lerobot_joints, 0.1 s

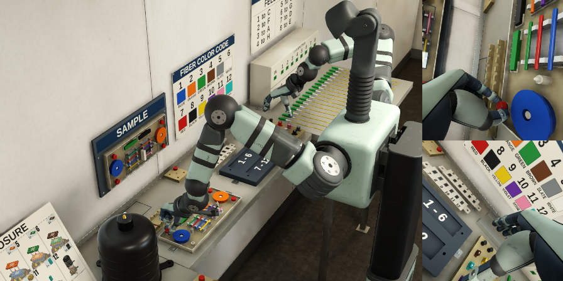R joints 160 63 30 135 58 9 -29, 428 -290 178, 0 1 -100, 100 0 0, 81, tips 13 -10 103, 18 89 104, 3 90 105, -11 90 102. L joints 126 10 -19 117 -29 31 -59, 505 300 30, 22 29 -93, -86 50 -5, 6, tips 13 -25 104, 14 -50 106, 6 -37 55, -8 -35 50. Torso joints 792. Base. Camera -363 1410 1194, 46 -72 -52, -85 -52 -2
{"right_j1.pos": 160.2, "right_j2.pos": 63.5, "right_j3.pos": 30.0, "right_j4.pos": 134.8, "right_j5.pos": 58.4, "right_j6.pos": 9.4, "right_j7.pos": -28.9, "right_grip.pos": 100, "right_thumb_x.pos": 12.5, "right_thumb_y.pos": -10.3, "right_thumb_z.pos": 103.3, "right_index_x.pos": 17.8, "right_index_y.pos": 89.0, "right_index_z.pos": 104.3, "right_middle_x.pos": 3.3, "right_middle_y.pos": 89.6, "right_middle_z.pos": 105.3, "right_ring_x.pos": -10.6, "right_ring_y.pos": 89.9, "right_ring_z.pos": 102.2, "left_j1.pos": 126.2, "left_j2.pos": 9.8, "left_j3.pos": -19.2, "left_j4.pos": 116.9, "left_j5.pos": -29.3, "left_j6.pos": 31.5, "left_j7.pos": -58.6, "left_grip.pos": 7, "left_thumb_x.pos": 12.8, "left_thumb_y.pos": -25.3, "left_thumb_z.pos": 104.5, "left_index_x.pos": 13.6, "left_index_y.pos": -49.6, "left_index_z.pos": 106.0, "left_middle_x.pos": 5.8, "left_middle_y.pos": -37.4, "left_middle_z.pos": 55.4, "left_ring_x.pos": -8.5, "left_ring_y.pos": -35.1, "left_ring_z.pos": 49.9, "t1.pos": 792.4, "forward.pos": 0.0, "left.pos": 0.0, "turn_left.pos": 0.0}

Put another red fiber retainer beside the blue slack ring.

{"right_j1.pos": 160.2, "right_j2.pos": 63.5, "right_j3.pos": 30.0, "right_j4.pos": 134.8, "right_j5.pos": 58.4, "right_j6.pos": 9.5, "right_j7.pos": -28.9, "right_grip.pos": 100, "right_thumb_x.pos": 12.5, "right_thumb_y.pos": -10.3, "right_thumb_z.pos": 103.3, "right_index_x.pos": 17.8, "right_index_y.pos": 89.0, "right_index_z.pos": 104.3, "right_middle_x.pos": 3.3, "right_middle_y.pos": 89.6, "right_middle_z.pos": 105.3, "right_ring_x.pos": -10.6, "right_ring_y.pos": 89.9, "right_ring_z.pos": 102.2, "left_j1.pos": 126.2, "left_j2.pos": 9.8, "left_j3.pos": -19.2, "left_j4.pos": 116.9, "left_j5.pos": -29.3, "left_j6.pos": 31.5, "left_j7.pos": -58.5, "left_grip.pos": 0, "left_thumb_x.pos": 12.8, "left_thumb_y.pos": -27.3, "left_thumb_z.pos": 104.5, "left_index_x.pos": 13.6, "left_index_y.pos": -48.6, "left_index_z.pos": 106.0, "left_middle_x.pos": 5.8, "left_middle_y.pos": -37.4, "left_middle_z.pos": 55.5, "left_ring_x.pos": -8.5, "left_ring_y.pos": -35.1, "left_ring_z.pos": 50.0, "t1.pos": 792.4, "forward.pos": 0.0, "left.pos": 0.0, "turn_left.pos": 0.0}
